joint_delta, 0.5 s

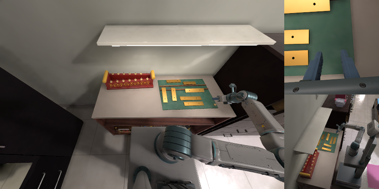R joints 107 87 82 96 102 -53 -20, 422 -475 99, 49 3 -87, 7 -100 1, 32. Torso joints 538. Base. Camera -5 150 778, 57 0 -82, 1 -100 0

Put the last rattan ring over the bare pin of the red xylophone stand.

R501532482442503511444500
